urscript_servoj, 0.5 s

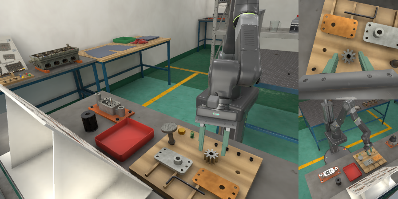R joints -24 38 89 -6 29 11, 622 166 59, 40 13 -91, 30 -95 0, 52. Torso joints 441. Base. Camera 1056 329 465, -65 -60 -46, -65 76 -7
servoj([-0.4157, 0.6576, 1.5499, -0.0987, 0.5028, 0.1856])
rq_move(134)
set_torso([0.441])
set_base([0.000, 0.000, 0.0000])

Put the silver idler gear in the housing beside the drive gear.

servoj([-0.4150, 0.6766, 1.5583, -0.1028, 0.4753, 0.1905])
set_base([0.000, 0.000, 0.0002])
